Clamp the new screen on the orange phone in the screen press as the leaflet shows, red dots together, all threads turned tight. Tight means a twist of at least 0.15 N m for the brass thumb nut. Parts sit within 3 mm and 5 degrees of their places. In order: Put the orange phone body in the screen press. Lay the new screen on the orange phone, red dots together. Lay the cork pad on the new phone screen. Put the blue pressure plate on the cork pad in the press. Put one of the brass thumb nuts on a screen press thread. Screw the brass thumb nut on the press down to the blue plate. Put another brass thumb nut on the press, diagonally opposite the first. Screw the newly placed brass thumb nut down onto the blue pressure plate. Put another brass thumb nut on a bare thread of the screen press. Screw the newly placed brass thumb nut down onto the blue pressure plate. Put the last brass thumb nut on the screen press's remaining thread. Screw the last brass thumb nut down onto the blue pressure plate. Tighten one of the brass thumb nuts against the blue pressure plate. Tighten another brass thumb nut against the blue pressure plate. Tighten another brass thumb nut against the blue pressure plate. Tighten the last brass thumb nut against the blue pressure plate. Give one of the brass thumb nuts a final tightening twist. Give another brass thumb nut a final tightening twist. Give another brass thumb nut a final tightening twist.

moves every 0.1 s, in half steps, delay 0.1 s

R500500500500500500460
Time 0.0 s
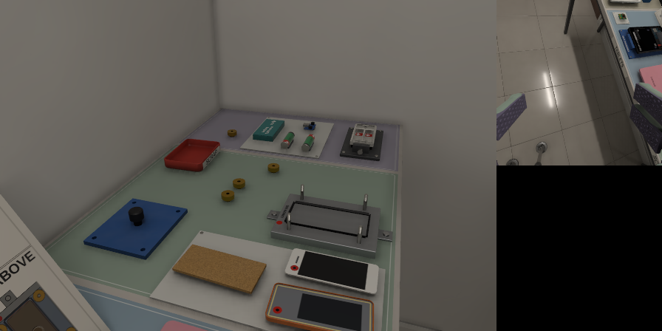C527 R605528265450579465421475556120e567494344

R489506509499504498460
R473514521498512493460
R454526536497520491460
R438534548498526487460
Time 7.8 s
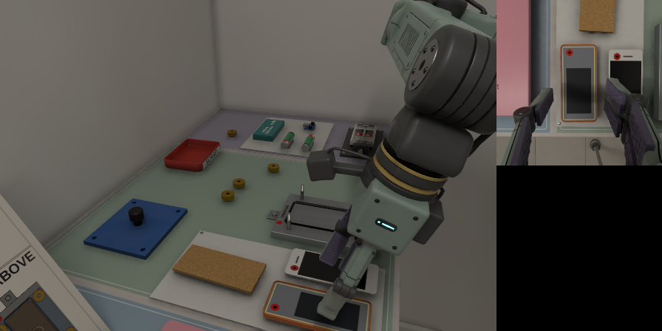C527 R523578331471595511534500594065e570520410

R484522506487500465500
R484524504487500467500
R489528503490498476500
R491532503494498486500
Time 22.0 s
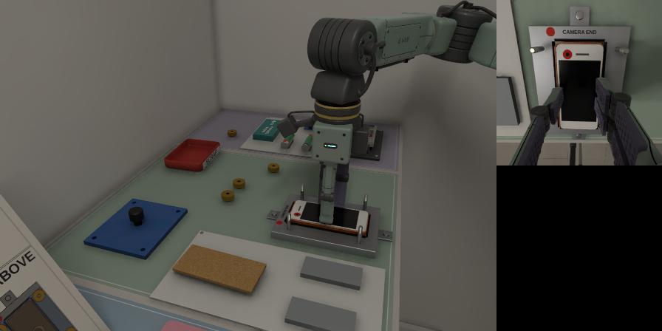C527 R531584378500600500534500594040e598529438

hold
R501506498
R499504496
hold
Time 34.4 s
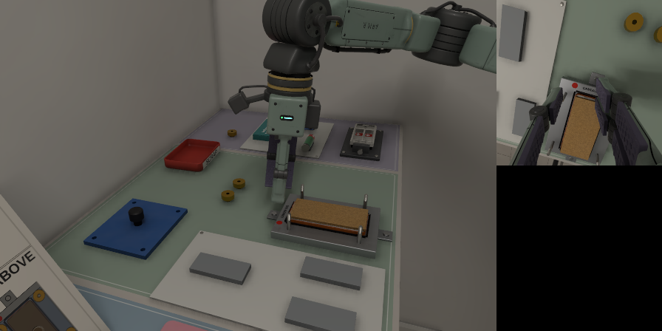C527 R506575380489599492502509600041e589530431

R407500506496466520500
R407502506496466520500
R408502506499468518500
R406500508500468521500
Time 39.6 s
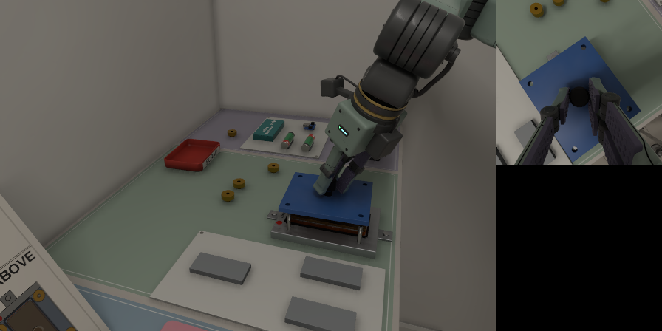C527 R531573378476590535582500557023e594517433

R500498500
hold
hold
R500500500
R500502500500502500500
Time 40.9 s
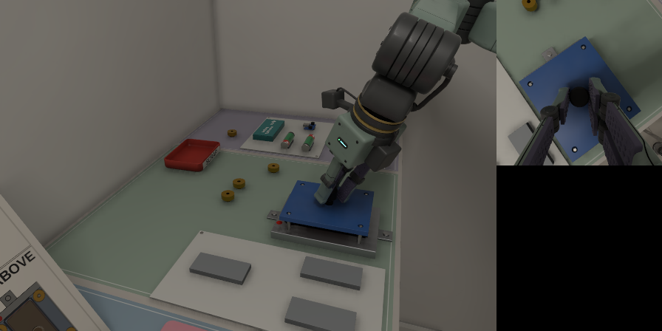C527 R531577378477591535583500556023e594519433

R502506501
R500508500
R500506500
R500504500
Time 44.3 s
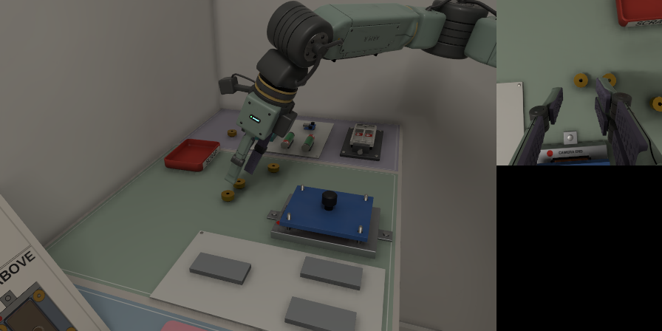C527 R495575397462591517541500591041e594526435

hold
hold
R493516504
R485532508
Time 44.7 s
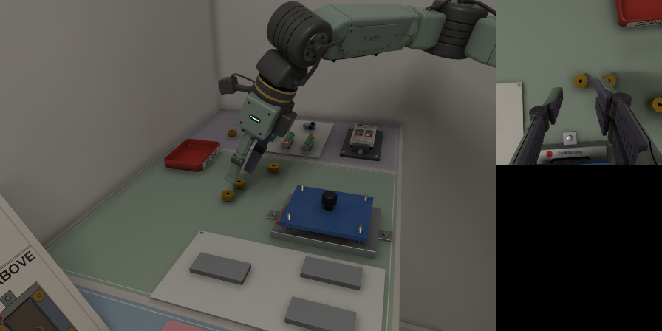C527 R494576397462591517541500591041e594527435

R480544513
R477546514
R482540511
R488528507
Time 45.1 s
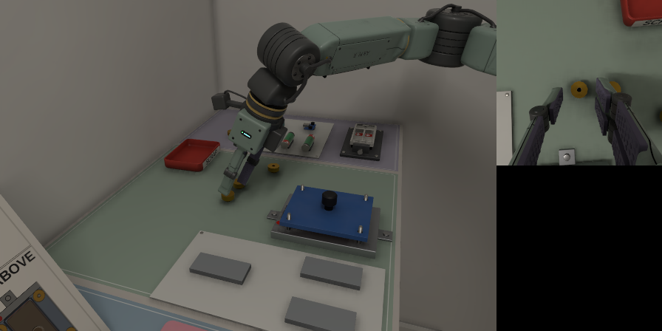C527 R491584400463591517541500591041e592531434

R495516503
R498506501
hold
R500500500500500500475
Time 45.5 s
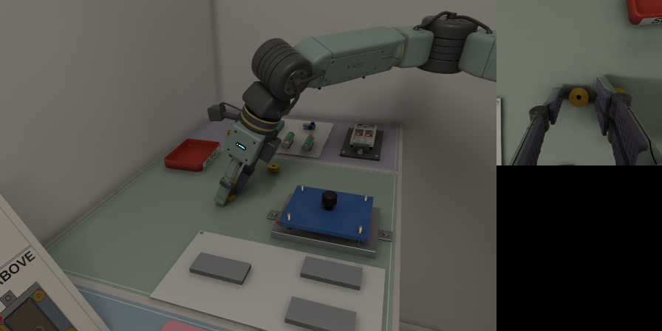C527 R489588401462591517541500591041e591533434

hold
hold
hold
hold
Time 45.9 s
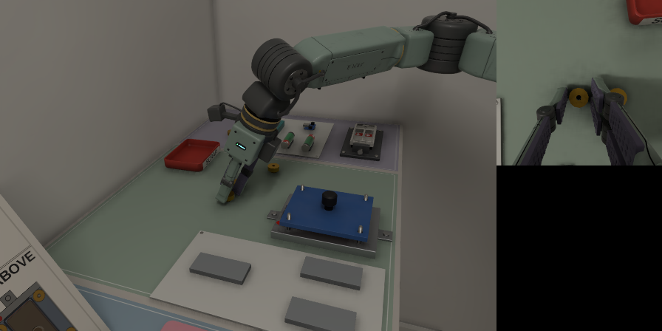C527 R489588400463591517541500591025e591533434

hold
hold
hold
R500500500500500500490
hold
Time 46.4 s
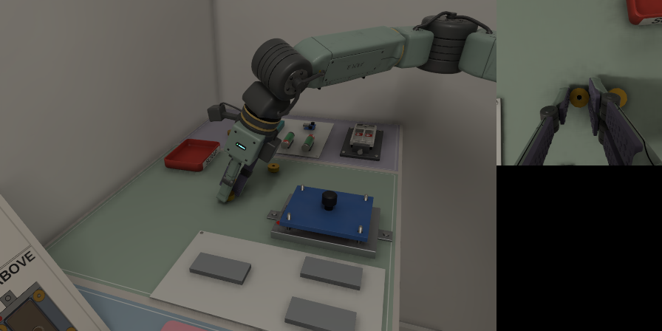C527 R489588400463591517541500591024e591533434

hold
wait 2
R500476500
R500450500
R504420499500502500500
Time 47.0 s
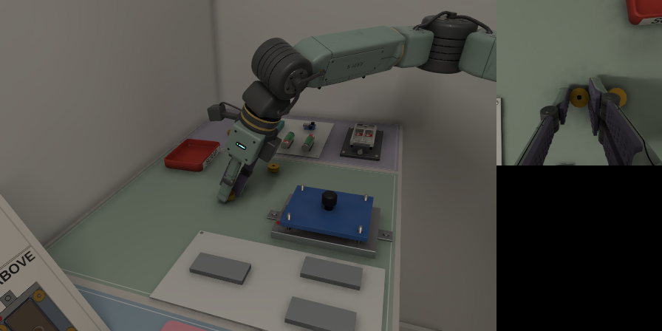C527 R489586400462591517541500591024e591532434

R513410498500504500500
R544428492500514500500
R576460483499524498500
R596486480499530498500
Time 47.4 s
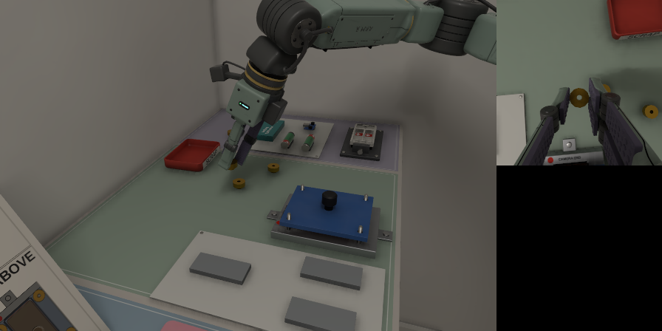C527 R493570400463591519545500589024e593523434

R600500480501532498500e538488520
R600510480501532498500
R591518481501530498500
R564532488500522500500
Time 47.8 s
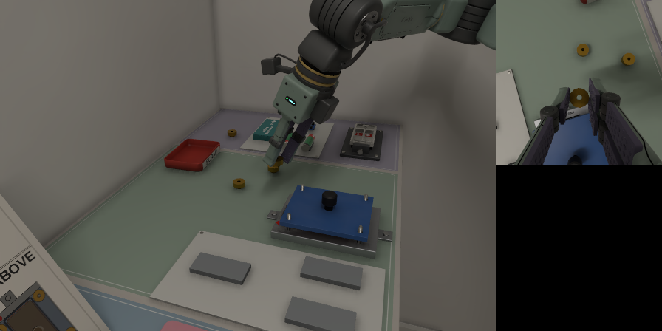C527 R516569395469591527566500575024e603519438

R531542495
R511532497499504498500
R502512499
hold
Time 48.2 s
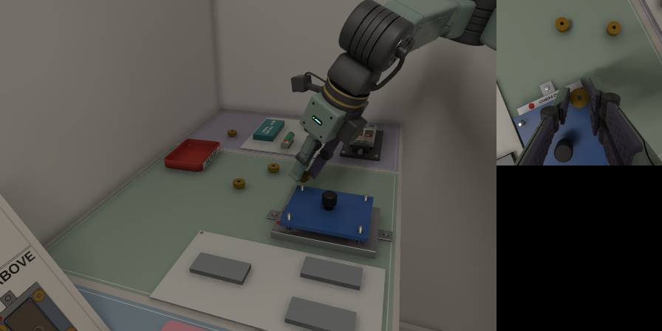C527 R522575393471591529571500570024e604521439

hold
hold
R500502500
R498504499
R498506499
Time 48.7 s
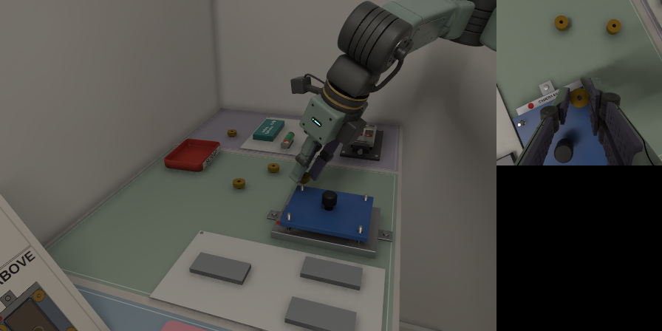C527 R522576393471591529571500570024e604522439

R500508500
R500508500
R500508500
R500508500
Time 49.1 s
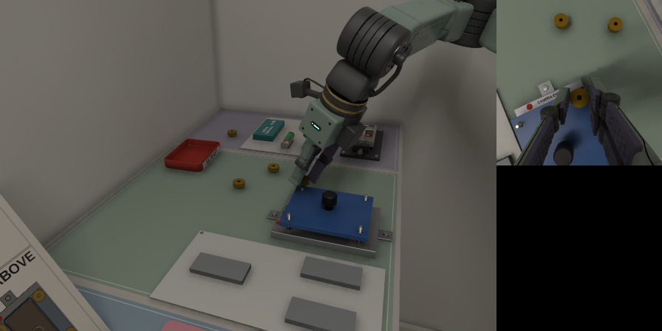C527 R522577393471591529571500570024e604522439

R500506500
R500504500
R500504500
hold
R500500500
hold
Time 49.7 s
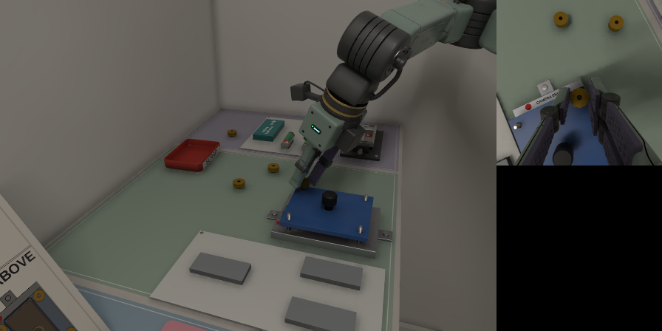C527 R522578393471591529571500570023e604523439

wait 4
R500500500500500500510
R500500500500500500509
hold
hold
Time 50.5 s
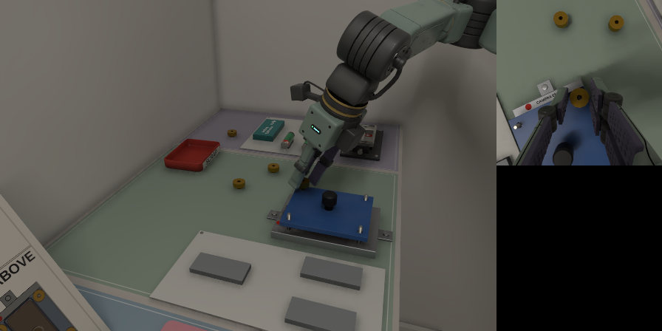C527 R522578393471591529571500570033e604523439

hold
R500502500494496492500
R499504502488490484500
R499504502483486478500
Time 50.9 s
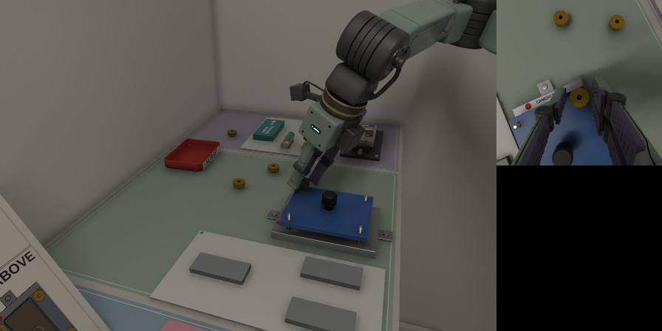C527 R522578393473592528571499571033e604523440

R500504500482486476500
R498504499480486475500
R498506501480486477500
R499506502481486480500
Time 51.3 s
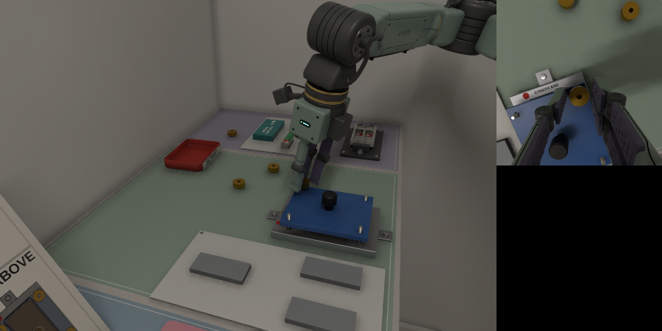C527 R522579394487598513563498578033e602526439

R500504500483482480500
R500502500489450486500
R499500502495412494500
R499500502500392500500
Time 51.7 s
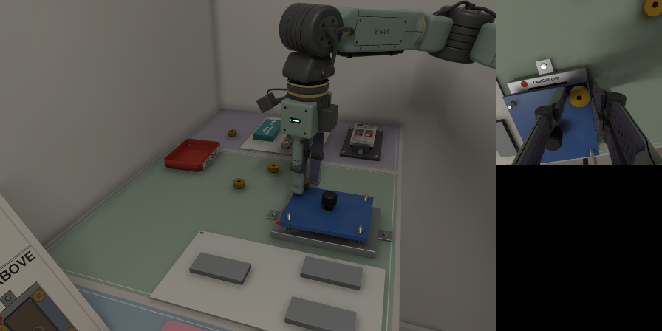C527 R522580394500600500546500589033e600530439

R500500500502388501500
R501500498500386500500
R500500500500390500500e496514499
R500500500500386500500
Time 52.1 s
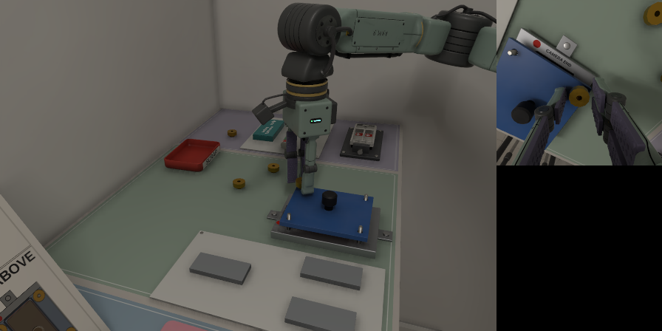C527 R522580394500600500468500595033e599532439

R500500500500386500500
R500500500500386500500e500494500
R500500500500388500500e506480502
R500500500500386500500
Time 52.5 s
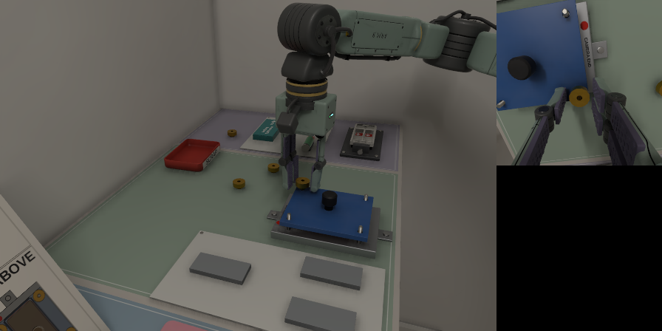C527 R522580394500600500409500540033e599533439

R500500500500386500500
R500500500500388500500
R500500500500388500500
R500500500500386500500
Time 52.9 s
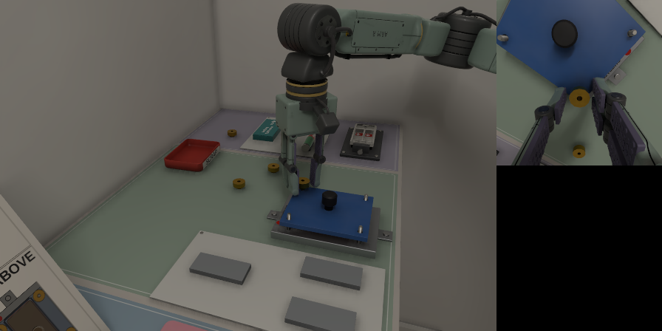C527 R522580394500600500413500450033e599533439

R500500500500388500500
R500500500500388500500
R500500500500392500488
R500500500500430500500
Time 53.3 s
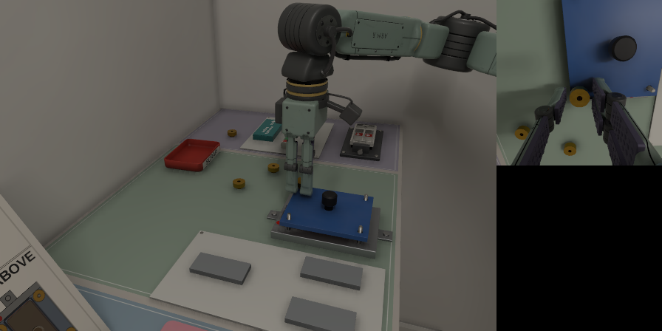C527 R522580394500600500478500402033e599535439

hold
hold
R500500500500506500500
R500500500500544500500e504470499
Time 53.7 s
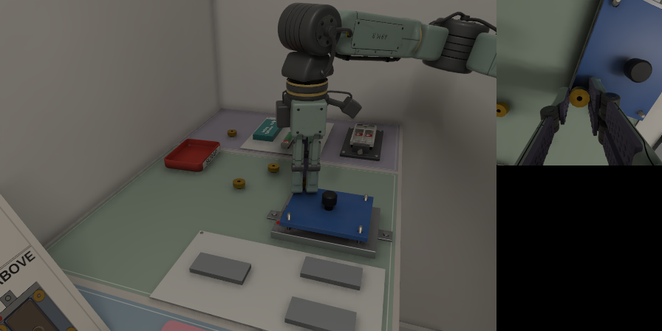C527 R522580394500600500499500400023e599535439

R500500500500590500496
R500500500500614500500
R500500500500618500500
R500500500500622500500
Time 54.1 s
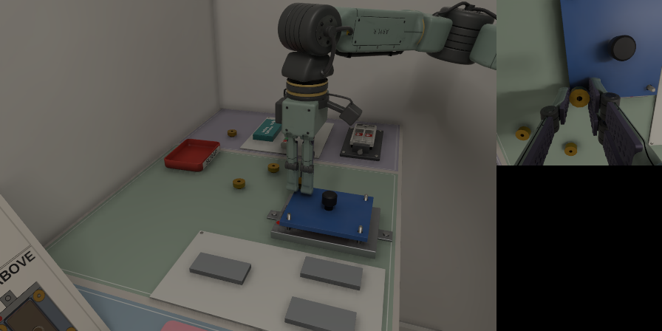C527 R522580394500600500439500421023e600529439

R500500500500620500500
R500500500500620500500
R500500500500622500500
R499500502500620500500
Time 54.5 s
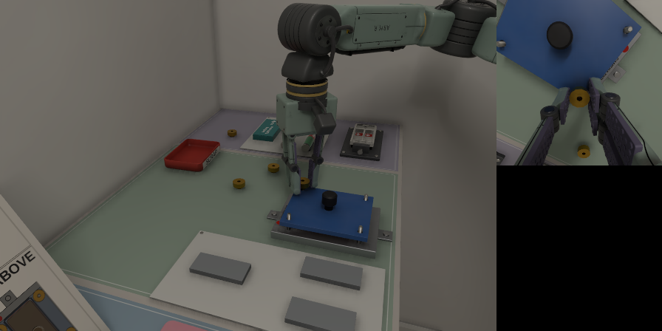C527 R522580394500600500400500498023e601525438

R499500502500622500500
R499500502500622500500
R500500500500620500500
R500500500501618498500e501490498
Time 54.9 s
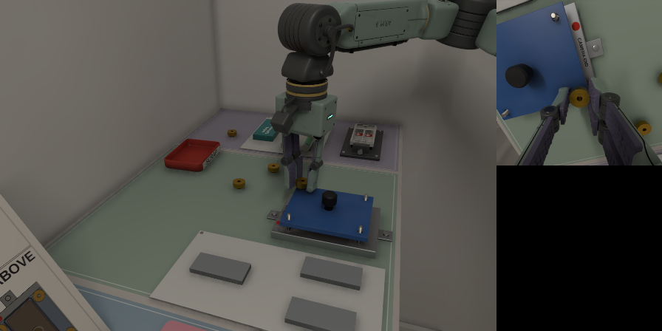C527 R522580394500600500428500569023e601522438

R502500501501620498500
R502500501501622498500
R502500501500622500500
R502500501500618500500
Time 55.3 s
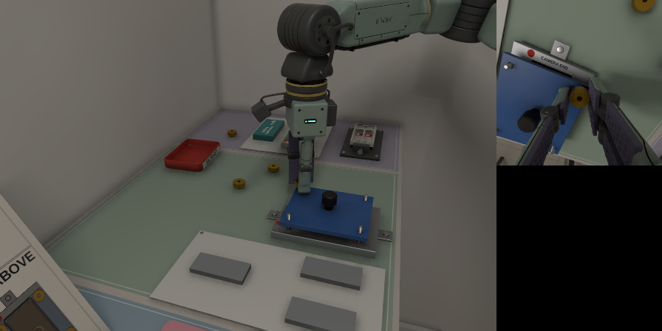C527 R522580394500600500507500600023e601518437

R502500501501620498500
R502500501501620498500
R502498501501620498500e500476492
R502498501501618498500e499490496
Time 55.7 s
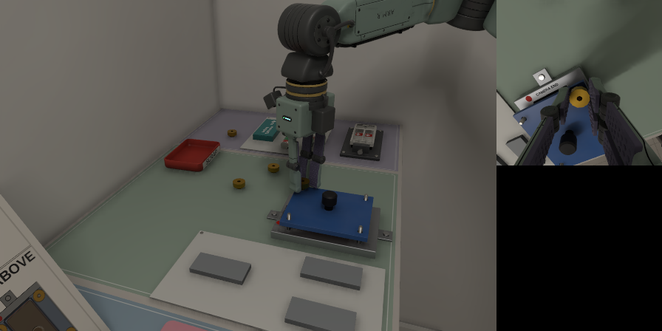C527 R522580394500600500587501549023e602512435

R502498499501622498500e498502499
R501498498501622498500e498508501
R501498498500614500500
R501498498500574500500
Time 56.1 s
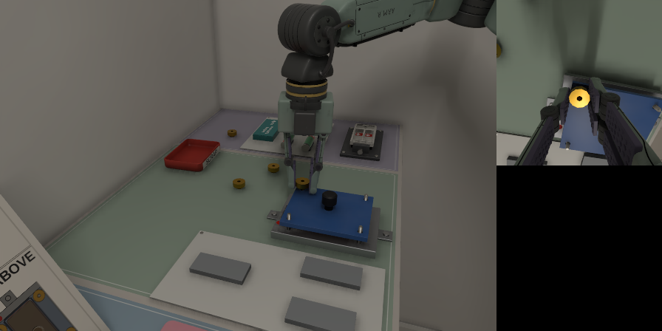C527 R522580394500600500593500464023e602511435

R500498500500532500500
hold
hold
hold
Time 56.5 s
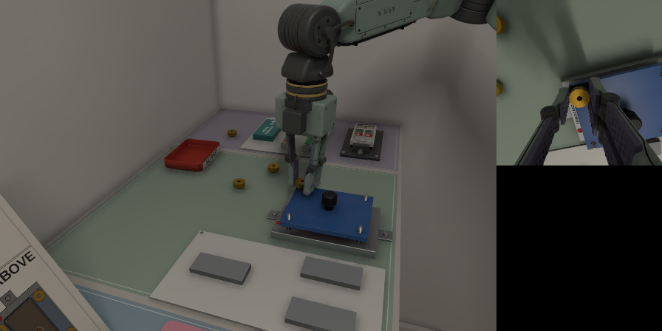C527 R522580394500600500582500443023e602510435

hold
hold
R501496498
hold
hold
R501496498500500500510
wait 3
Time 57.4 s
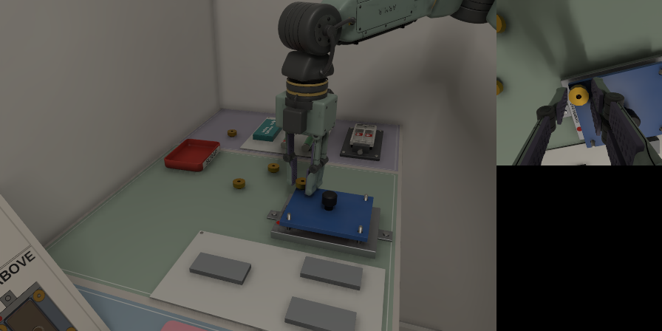C527 R522580394500600500582500443033e602510435

R499502502498476499500
R499500502498430499500
R500500500500396500500
R500500500500382500500
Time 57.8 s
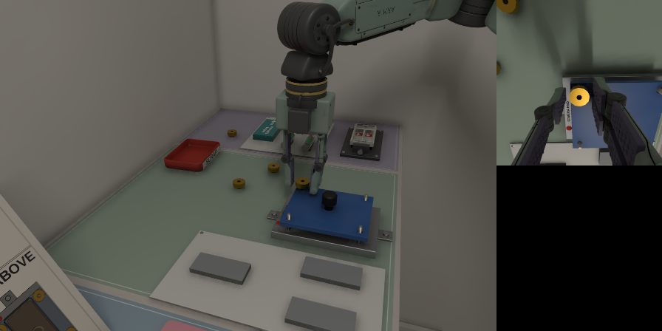C527 R522580394500600500599500483033e602513436

R500502500500378500500e495534509
R500500500500378500500
R501502498500380500500
R500500500500378500500
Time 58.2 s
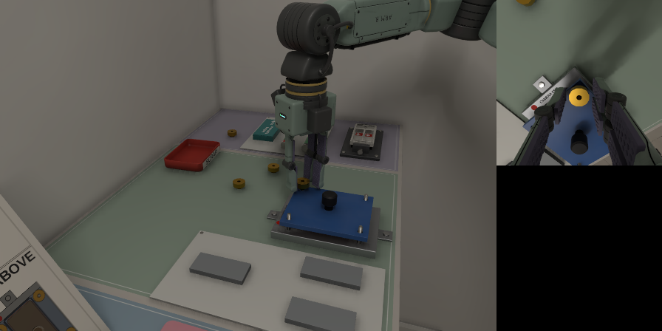C527 R522580394500600500582500557033e601518437

R500500500500378500500
R500500500499378502500
R500500500500380500500
R500500500500378500500
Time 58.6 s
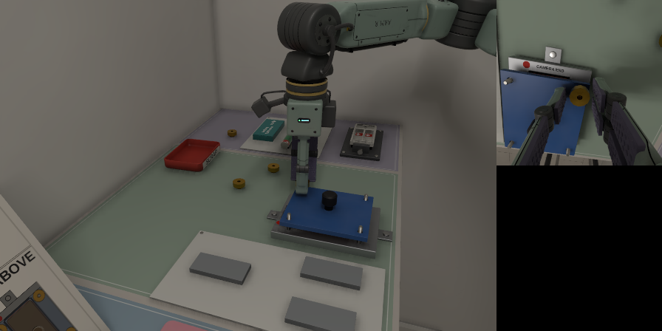C527 R522580394500600500495500600033e601523438

R500500500500380500500
R500500500500380500500
R500500500500378500500
R500500500500380500500
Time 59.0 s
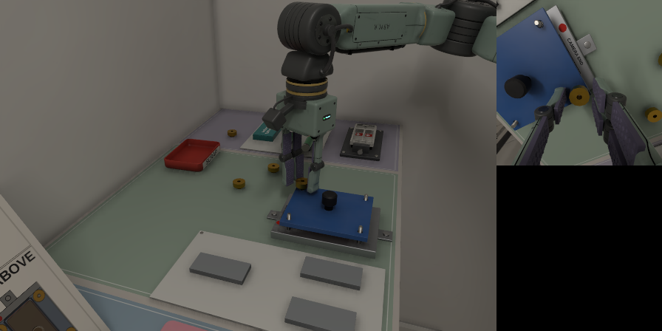C527 R522580394500600500419500559033e600527438

R500500500500382500500
R500500500500380500500e496522501
R500502500500380500500
R500500500500376500500
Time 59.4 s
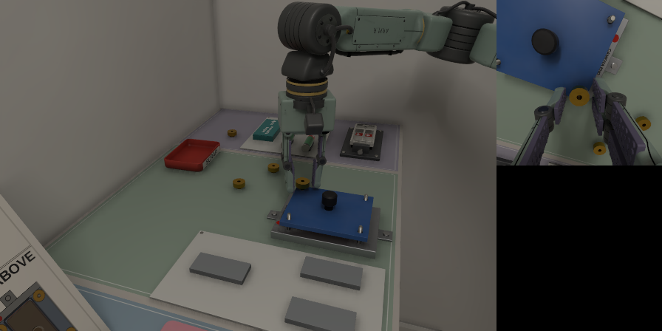C527 R522580394500600500403500475033e600531439

R500500500500380500500
R500500500500378500500
R500500500500400500487
R500500500500446500500
